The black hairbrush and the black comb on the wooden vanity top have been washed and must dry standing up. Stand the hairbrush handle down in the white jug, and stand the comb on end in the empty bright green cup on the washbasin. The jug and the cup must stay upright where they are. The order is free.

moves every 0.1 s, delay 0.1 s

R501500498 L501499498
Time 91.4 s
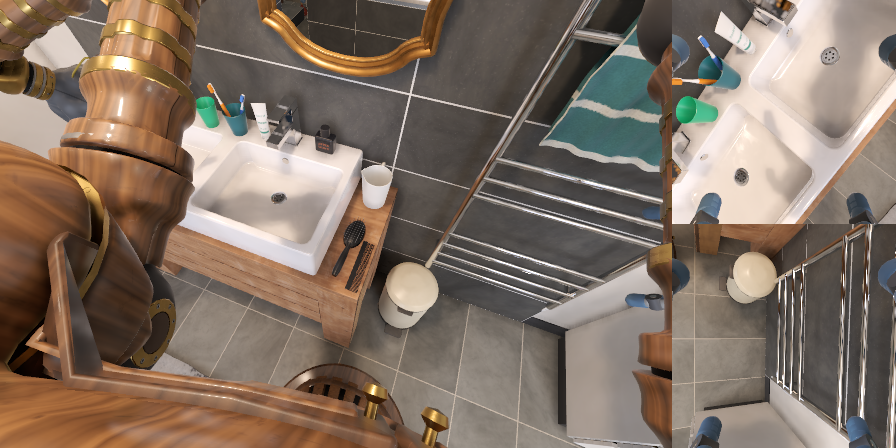C558 R649617305476585547587498549195t500390679i609500679m500609679r391500679e585525326 L387613401544578544580488441196t500610679i610500679m500390679r390500679e452521372

Le504506502
Le506513504
Le507517505
Le507521506
L502499499t500497500i497500500m500503500r503500500e508518505
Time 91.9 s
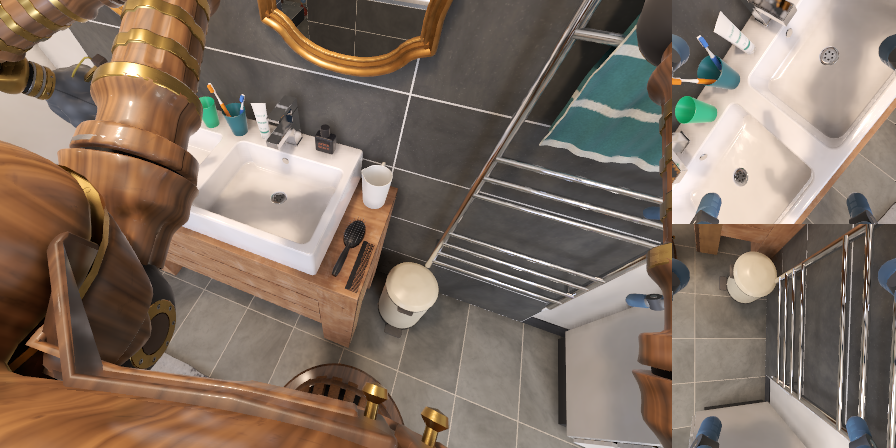C557 R650617305476585547587498549195t500390679i609500679m500609679r391500679e585525326 L387613401544578544580488441196t500610679i610500679m500390679r390500679e454526374

L509502498501503501500t500492500i492500500m500509500r509500500e510505501
L518504497501507503500t500488500i488500500m500512500r512500500e517498498
L529507496500510505500t500490500i489500500m500511500r511500500e528504498
L538510496500513506500t500492500i489500500m500511500r511500500e538508497
R501500499 L543513496500515506500t500495500i489500500m500511500r511500500e542509495
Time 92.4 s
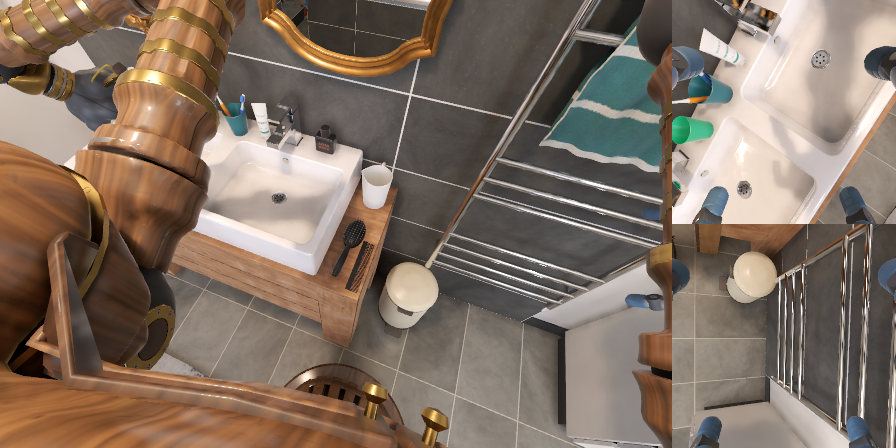C557 R650617305476585547587498549195t500390679i609500679m500609679r391500679e585525326 L397616400545580539573493432173t500596679i596500679m500404679r404500679e462530374

L545513496500515507500t500495500i489500500m500511500r511500500e545510492
L544513496501515507500t500494500i489500500m500511500r511500500e547510490
L544513495501516507500t500492500i489500500m500511500r511500500e548509487
L544513495501516507500t500492500i489500500m500511500r511500500e546512485
L544513495501515507500t500491500i489500500m500512500r512500500e547512482
